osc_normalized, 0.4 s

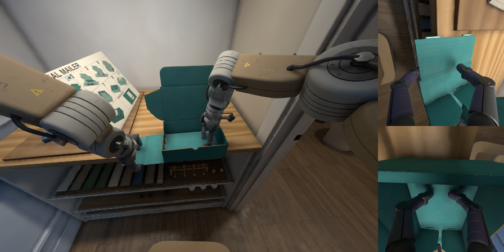R 492 -58 19, 2 15 -99, -99 -12 -4, 29, tips 0 -24 146, 0 22 146. L 421 198 12, 49 4 -87, 86 13 49, 65, tips 0 41 146, 0 -40 147. Base. Head 1 40. Camera 122 2 413, 76 1 -65, 2 -100 0

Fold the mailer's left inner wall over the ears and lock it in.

[0.002, 0.002, -0.001, 0.000, 0.000, 0.000, 0.13, 0.000, 0.000, 0.000, 0.000, 0.000, 0.000, 0.010, 0.001, 0.001, -0.001, -0.008, -0.001, -0.02, 0.000, 0.000, 0.000, 0.000, 0.000, 0.000, 0.000, 0.000, 0.000, 0.000, 0.000]
